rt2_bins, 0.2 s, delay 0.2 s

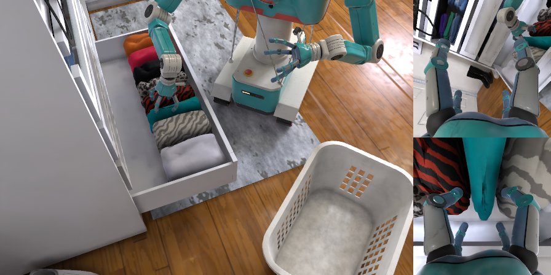R 550 -291 305, 19 -20 -96, 98 1 20, 88, tips 0 -51 123, 50 0 123, 0 50 123, -50 0 123. L 436 119 587, 58 -81 -7, -79 -54 -30, 126, tips 0 73 123, 73 0 123, 0 -73 123, -73 0 123. Camera 1329 328 1398, -51 -28 -81, -43 90 -4

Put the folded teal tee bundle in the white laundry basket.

0 130 127 121 128 128 128 77 128 128 128 128 128 128 128 128 128 128 128 128 128 128 128 128 128 128 0 128 128 128 128 128 128 128 128 128 128 128 128
